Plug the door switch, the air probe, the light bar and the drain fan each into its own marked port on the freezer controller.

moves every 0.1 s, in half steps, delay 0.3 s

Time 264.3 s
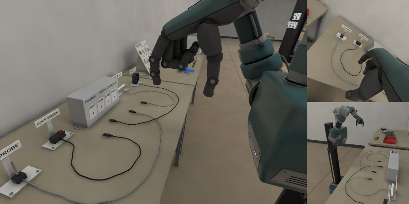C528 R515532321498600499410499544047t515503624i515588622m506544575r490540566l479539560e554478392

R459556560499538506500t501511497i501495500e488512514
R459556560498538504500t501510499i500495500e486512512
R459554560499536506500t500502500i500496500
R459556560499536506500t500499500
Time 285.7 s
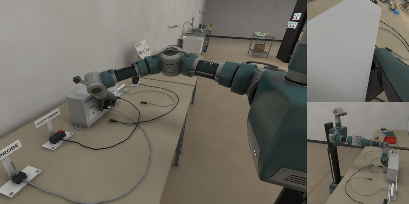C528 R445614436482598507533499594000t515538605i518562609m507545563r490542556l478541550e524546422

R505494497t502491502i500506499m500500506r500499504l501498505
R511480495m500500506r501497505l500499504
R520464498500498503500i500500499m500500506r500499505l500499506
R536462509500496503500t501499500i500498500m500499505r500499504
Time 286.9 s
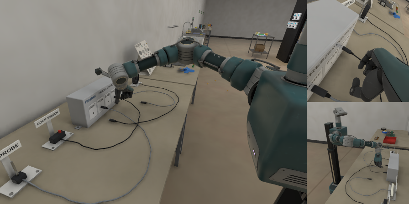C528 R465608449480598505526500597013t517527606i518567608m507544574r490540566l479539559e543538441

R582504567500494500500e592508540
R579504564500492500500e592508533
R573506559502494499500
R557504546502496499500
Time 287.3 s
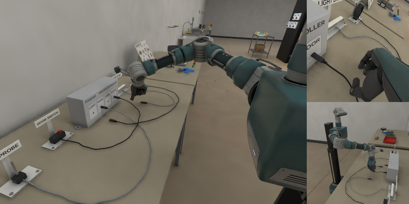C528 R482610463480598504521500598013t517527606i518567608m507544574r490540566l479539559e561538453

R538502530500496500500
R519500513
hold
R500498497
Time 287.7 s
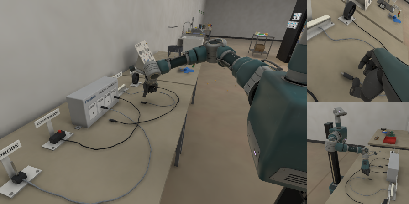C528 R496611475480598503517500599013t517527606i518567608m507544574r490540566l479539559e579540458

hold
R502500499
R498514497
R493528497
R489540495e480524499
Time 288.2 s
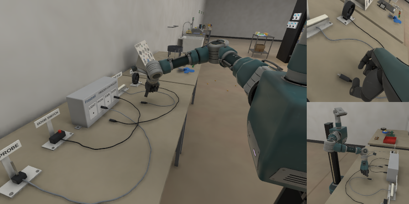C528 R497611476480598503516500599013t517527606i518567608m507544574r490540566l479539559e582541459

R489544495500502500500
R492542496
R493536497
R498528497
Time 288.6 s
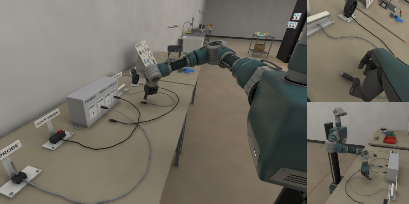C528 R496616476480598503516500599013t517527606i518567608m507544574r490540566l479539559e580543459

R500522497
R500512497
hold
hold
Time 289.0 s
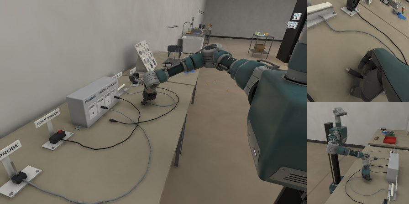C528 R495625476481598503517500599013t517527606i518567608m507544574r490540566l479539559e576546459

Rt500502500i500497500
Rt500505500i500495500
hold
Ri501495500
Ri501495500
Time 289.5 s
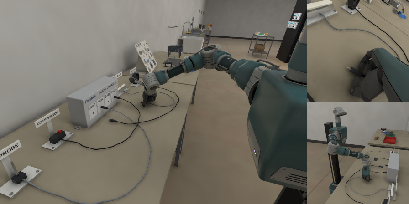C528 R494626476480598503517500599012t517528606i518566608m507544574r490540566l479539559e576547458

Rt500501500i500495500
Rt500502500i500495500
Rt500499500i500499500
Rt501510495i502490494m500500499r500500499l500500499
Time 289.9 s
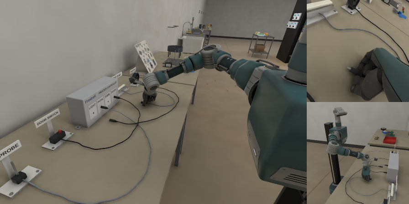C528 R494626476480598503517500599004t517533606i518560608m507544574r490540566l479539559e576547458

Rt503521487i505481486m500500497r500500497l500500497
R502494499t504528480i506476479
R502476499500502500500t504526482i506477481m500500497r500500497
R502452496500504500500t504527481i506475480m500500497r500500497l501501498
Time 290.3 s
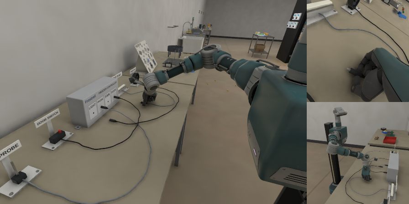C528 R494626476480598503517500599003t517532606i518558608m507544574r490540566l479539559e576547458

R502430496501506502500t504527482m500500497l501501498
R500418493500506500500m500500497r500500497l501501498e506470498
R489426478500506500500m500500497r500500497l500500498e489474495
R477442460502506499500e471478491
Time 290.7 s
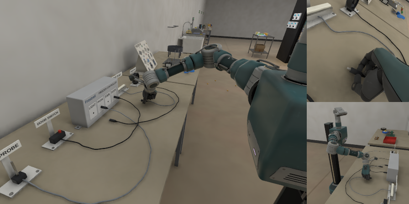C528 R494622476480598503518500598000t518536605i519557607m507544570r490540562l479540556e577546459

R465470437502506499500i507474478m500500497r500501498l500500498e451484486
R452488419500504500500e433486478
R447498408
R445500404500502500500t505526481m500501498r499501499l500501499
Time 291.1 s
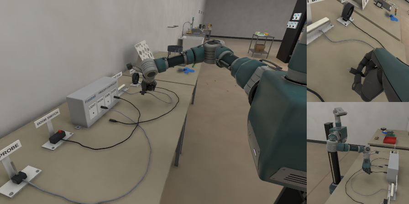C528 R493608473480598504522500598000t517537605i519557607m507544566r490540559l479540554e575540458

R445500404500504500500
R445498404e416496454
R446498403499502498500r500501499l500501499e421498450
R446498403500502500500e422500445
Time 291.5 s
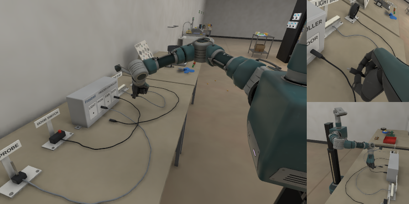C528 R481606454481598505525500597000t517537605i519557607m507544564r490541557l479541552e560538452

R446500406498504501500e423504439
R447502408e429506437
R454512420500502500500
R461526437
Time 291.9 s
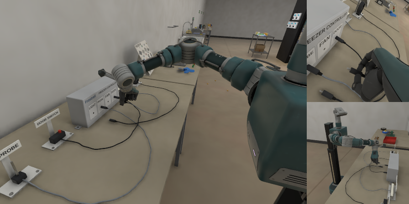C528 R469606434481598506527499596000t517537605i519557607m507545562r490542556l478542551e543538442

R472536464
R485538486
R496524498
hold
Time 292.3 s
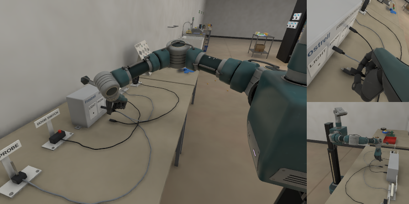C528 R459609418481598506529499596000t517537605i519557607m507545562r490542556l478542551e529540429

hold
hold
hold
R482498503499506498500
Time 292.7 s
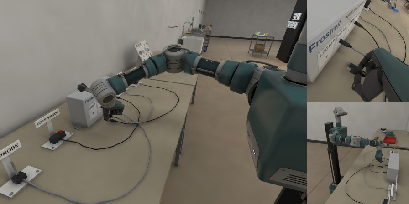C528 R456614417481598506529500596000t517537605i519557607m507545562r490542556l478542551e527544427

R463498509499510496500
R453500509499510496500
R455502510499508496500
R465498510
R477498506
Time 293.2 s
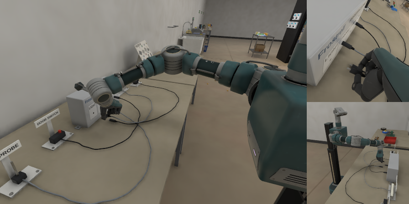C528 R452614418483598506532500595000t517537605i519557607m507545562r490542556l478542551e525545424

R487498502
R490498500
R492498499
R494498499
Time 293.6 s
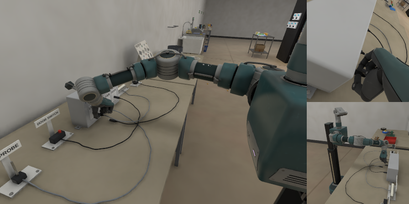C528 R444614420485599506536499593000t517537605i519557607m507545562r490542556l478542551e520548416

hold
hold
hold
R498500497
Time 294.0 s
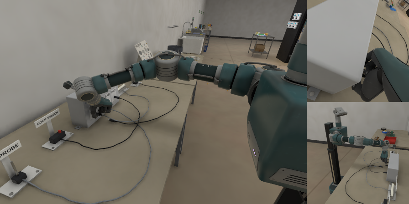C528 R443614421485599506536499593000t518537605i519557607m507545562r490542556l478542551e519549414

R495500496
R492498496
R490498497
R489500495
R488500496
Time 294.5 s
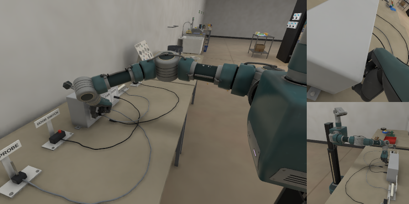C528 R442614421485599507536499593000t518537605i519557607m507545562r490542556l478542551e519549414

R487500495
R487500495
R487500495
R485500493t505524483i507472477r500501500
